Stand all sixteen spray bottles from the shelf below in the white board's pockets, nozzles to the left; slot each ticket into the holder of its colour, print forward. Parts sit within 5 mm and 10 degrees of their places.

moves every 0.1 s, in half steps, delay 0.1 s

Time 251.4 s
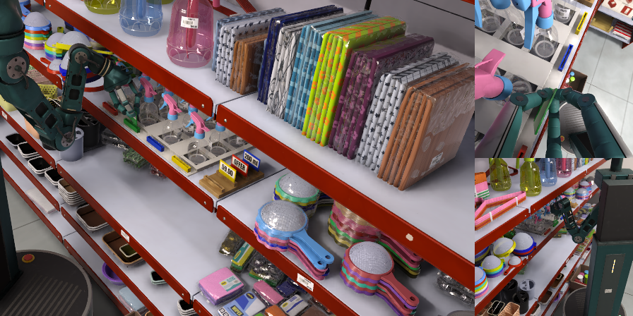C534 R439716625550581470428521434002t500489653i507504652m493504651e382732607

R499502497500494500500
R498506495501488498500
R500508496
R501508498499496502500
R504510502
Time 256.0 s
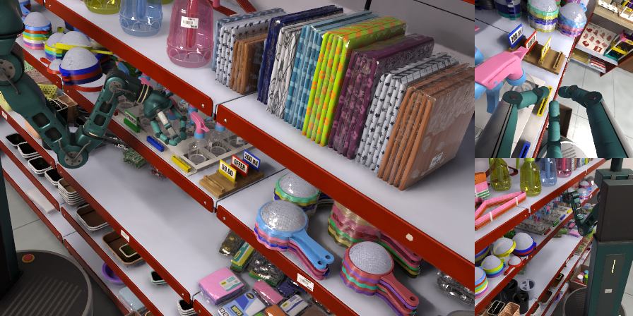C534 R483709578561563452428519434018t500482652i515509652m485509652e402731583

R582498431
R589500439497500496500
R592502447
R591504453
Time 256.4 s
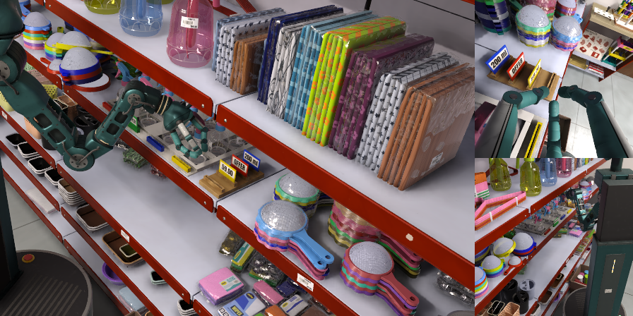C534 R501708564562561450427520434018t500482652i515509652m485509652e410726577

R585504466
R576506481500498500500
R559508502
R540508513497498501500
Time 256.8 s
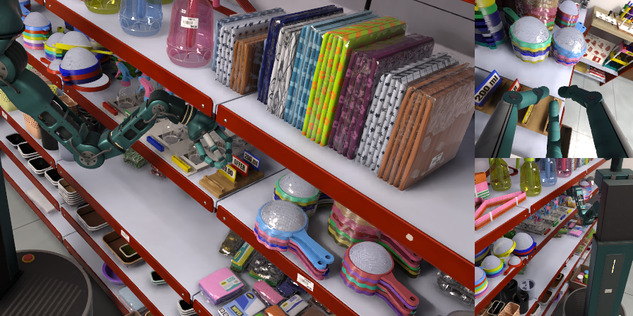C534 R517709557562561450427520434018t500482652i515509652m485509652e419720574

R520506514
hold
hold
R499500502
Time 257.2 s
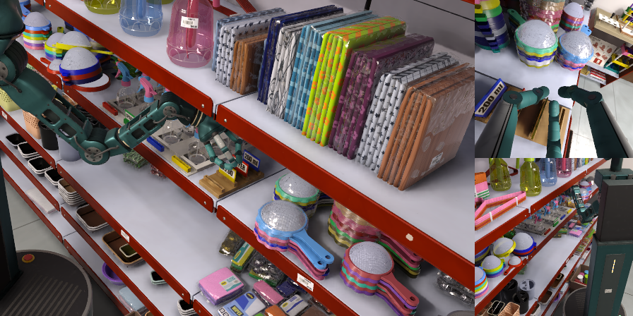C534 R521710559562560450428519433018t500482652i515509652m485509652e420718575

hold
R501506503504500502500
R498512504506500505500
R498520504509498509500
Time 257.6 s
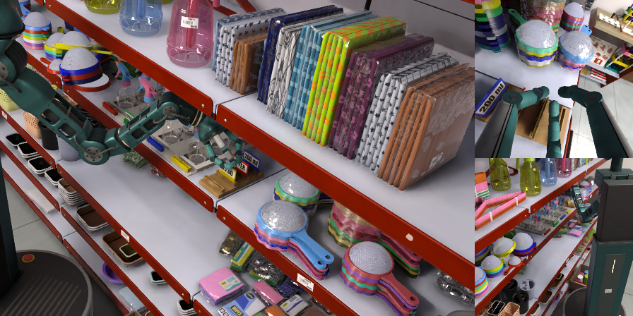C534 R521711559561562451428519434018t500482652i515509652m485509652e420718575

R498526504513496511500
R496528503514496511500
R496526503514496511500
R498520504511498510500
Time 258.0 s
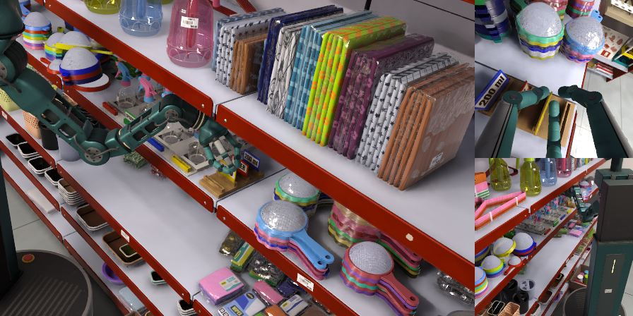C534 R521717560558570458428519434018t500482652i515509652m485509652e421718573

R499512502505498507500
R499506502
R500502500
hold
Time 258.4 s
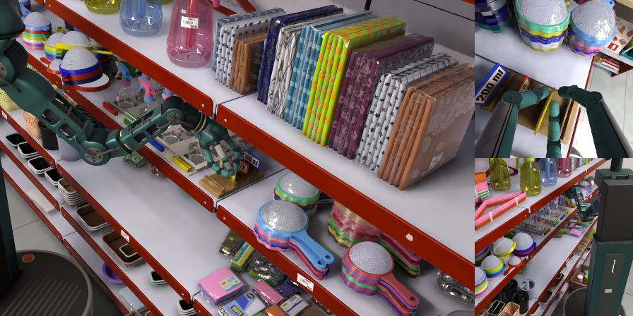C534 R520719561555574461428519433018t500482652i515509652m485509652e421717572

hold
hold
Rt500503501i497499500m503499500
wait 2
Rt500504500i497498500m503499500
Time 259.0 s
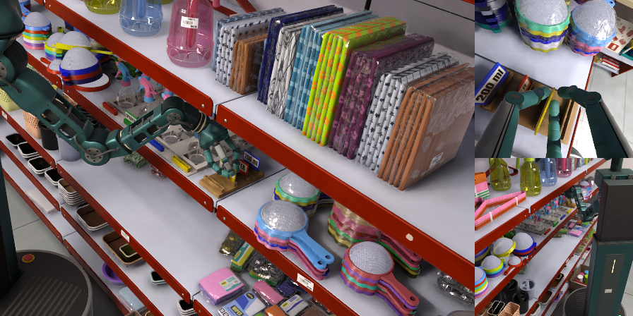C534 R520719561555574461428519433014t500485653i513507652m487508652e421717572

Rt500505499i497498500m503498500
Ri497498499
Ri496498498m503498499
Rt500503499i496498498m504498499
